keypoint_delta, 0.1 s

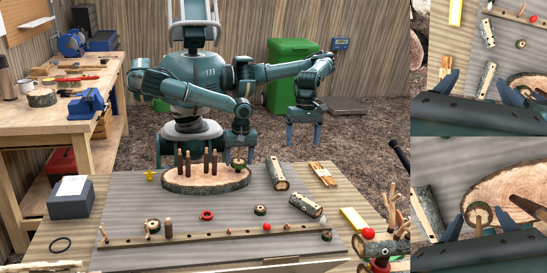R 128 612 996, 0 100 0, -99 -1 -12, 71. L 337 509 960, 1 99 -16, -100 0 -10, 84. Base. Camera 1556, 0 46 89, 100 -1 0

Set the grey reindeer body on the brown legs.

R500475500 L500500500500500500500500500 B500500500
